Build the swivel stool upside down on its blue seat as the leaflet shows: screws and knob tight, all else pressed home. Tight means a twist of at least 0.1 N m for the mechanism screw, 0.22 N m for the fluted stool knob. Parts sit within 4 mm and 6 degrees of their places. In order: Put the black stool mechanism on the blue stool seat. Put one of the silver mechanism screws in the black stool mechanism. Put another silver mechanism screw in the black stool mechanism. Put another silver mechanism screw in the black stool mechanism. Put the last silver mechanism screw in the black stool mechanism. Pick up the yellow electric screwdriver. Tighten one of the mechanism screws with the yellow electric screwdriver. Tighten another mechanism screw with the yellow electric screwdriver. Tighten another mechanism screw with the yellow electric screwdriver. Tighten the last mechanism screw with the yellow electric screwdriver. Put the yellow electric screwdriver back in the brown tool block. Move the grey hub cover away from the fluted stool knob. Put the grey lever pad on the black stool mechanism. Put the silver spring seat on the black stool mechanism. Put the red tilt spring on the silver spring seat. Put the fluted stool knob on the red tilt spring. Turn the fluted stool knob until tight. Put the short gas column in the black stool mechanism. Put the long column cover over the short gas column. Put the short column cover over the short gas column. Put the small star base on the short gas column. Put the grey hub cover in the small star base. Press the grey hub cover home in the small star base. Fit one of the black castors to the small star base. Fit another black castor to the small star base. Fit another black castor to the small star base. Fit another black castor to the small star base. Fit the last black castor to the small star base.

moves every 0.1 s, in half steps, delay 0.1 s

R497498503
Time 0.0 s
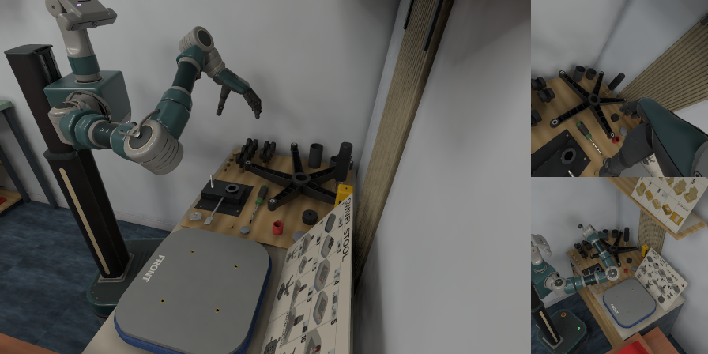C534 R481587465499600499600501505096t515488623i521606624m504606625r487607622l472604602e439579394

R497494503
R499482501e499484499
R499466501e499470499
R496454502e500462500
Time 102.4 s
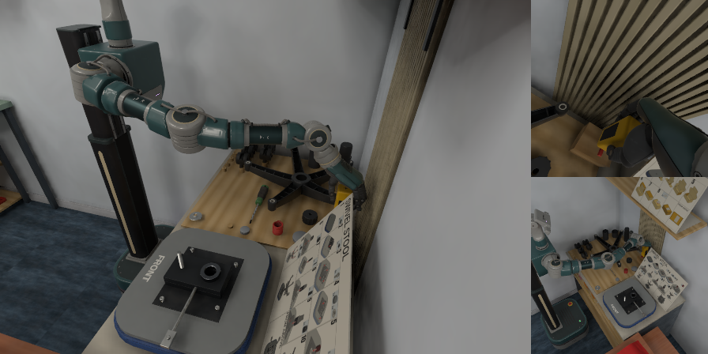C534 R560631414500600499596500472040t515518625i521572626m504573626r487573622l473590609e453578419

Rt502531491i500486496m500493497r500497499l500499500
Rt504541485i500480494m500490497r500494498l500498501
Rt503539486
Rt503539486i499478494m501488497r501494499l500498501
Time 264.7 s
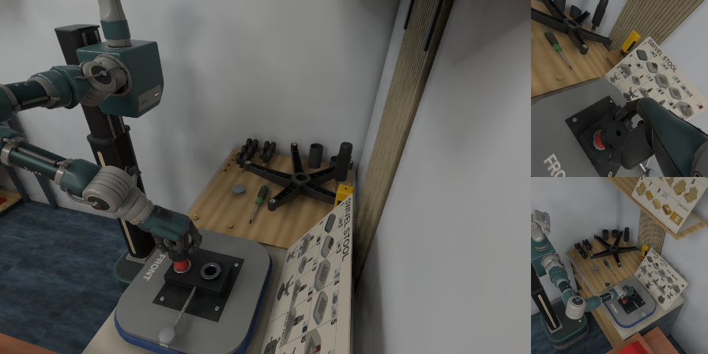C534 R449637373499600500599501512048t515514624i524578625m506577625r490540566l479539559e352553379

R500500503500526500500r500500497
R500498503500542500500t504541487i498478495m499479493r500500497l501501497
R500498503500548500500m499479493
R500500503500550500500r500500497l500500498
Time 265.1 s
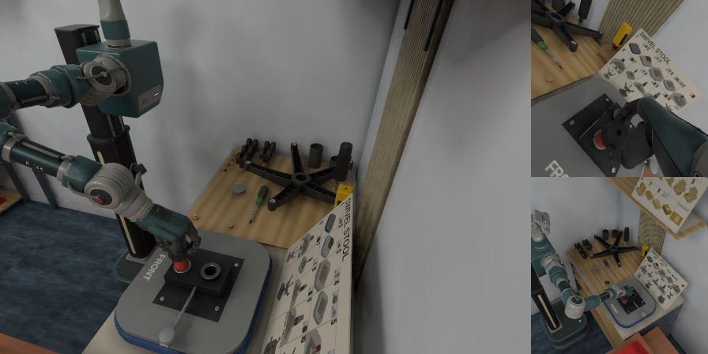C534 R449637373499600500600501495045t515516624i524577625m506577625r490540562l479539556e352551379

R500500503500550500500l500500498
R499500504500556500500r500501497l500500498
R499500504500570500500
R499500501500584500500t505541486r500501498l500501499
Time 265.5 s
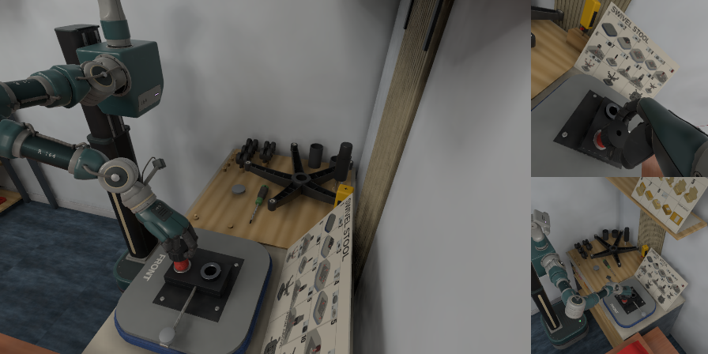C534 R449637373499600500591501459045t514516624i524576625m506576625r490540559l479540553e352552379

R500500503499592499500
R500500503499598499500
R499500504500590500500r500501499l500501499
R499500504500576503500
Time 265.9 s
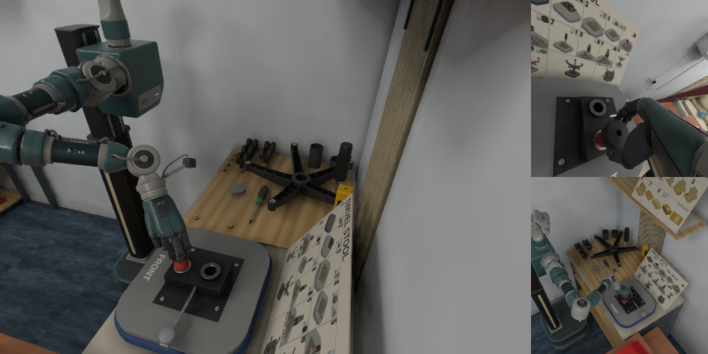C534 R449637373500600500547500412045t514516624i524576625m506576625r490541557l478541552e360564376

R499500504500548503500
Rr499501499
hold
hold
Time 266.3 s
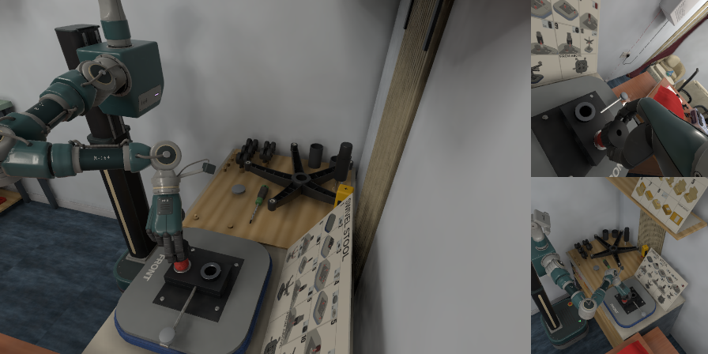C534 R449637373499600500512500401045t514516624i524576625m505577625r490542556l478542551e367574375

R499498504500506500500
R499498504500512500500
R499500504500518500500
R499500504500524500500
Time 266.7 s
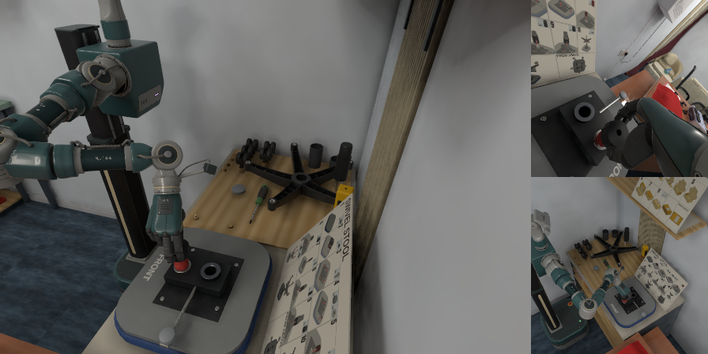C534 R449637373499600500508500400045t515517624i524576625m505577625r490542556l478542551e369575375

R499500504500528500500
R499500504500528500500e526514501
R499500504501526501500
R499500504501526501500
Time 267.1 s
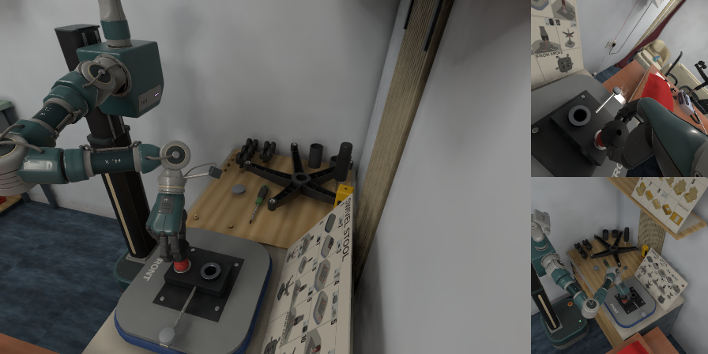C534 R449637373500600500489500401045t515517624i524576625m505577625r490542556l478542551e373579375

R499500504500524500500
R499498504500520500500
R499498504500512500500
hold
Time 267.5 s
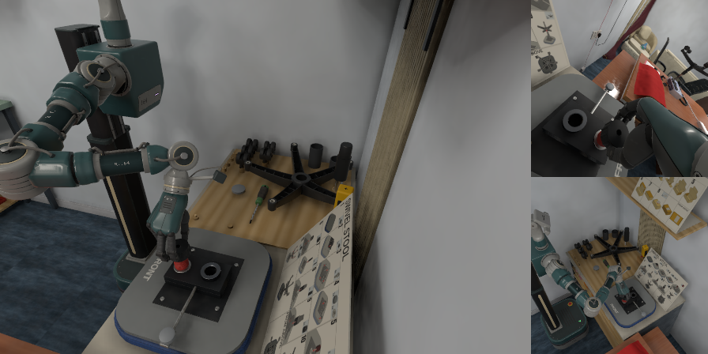C534 R449637373500600500474500403045t515517624i524576625m505577625r490542556l478542551e377582376

hold
R499500504500496500500t504532492i498484497m500484496
R499500504500494500500t501511498i499494499m500494499
R499500504500490500500t500499500i500501500m500501500
